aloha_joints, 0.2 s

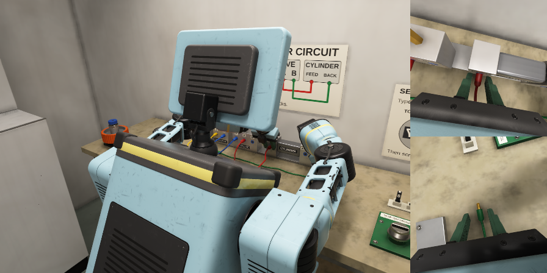R joints 125 3 -106 42 81 -102 126, 665 -186 33, -1 -50 -86, -100 1 0, 40. L joints 127 16 -98 63 77 -68 51, 733 112 70, 49 0 -87, 0 -100 0, 30. Torso joints 369. Base. Camera -347 -403 647, 71 59 -40, 61 -79 -7
[2.223, 0.274, -1.715, 1.092, 1.345, -1.191, 0.884, 0.27, 2.177, 0.058, -1.842, 0.730, 1.410, -1.783, 2.202, 0.36, 0.369, 0.000, 0.000, 0.000]

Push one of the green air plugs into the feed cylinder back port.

[2.223, 0.274, -1.715, 1.092, 1.345, -1.192, 0.885, 0.27, 2.152, 0.062, -1.841, 0.743, 1.398, -1.767, 2.220, 0.36, 0.369, 0.000, 0.000, 0.000]
